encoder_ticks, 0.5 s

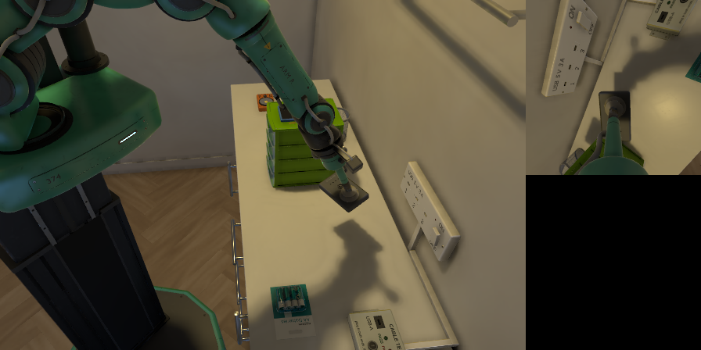R joints -52 47 33 67 -9 7 -102, 428 463 960, 28 32 -90, -24 -89 -39, 0. Torso joints 915. Camera 659 -143 1610, -46 56 -69, 77 63 -1
1457,2586,2429,2808,1943,2133,886,0,915

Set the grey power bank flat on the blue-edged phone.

1394,2364,2575,2859,1935,2056,714,0,915
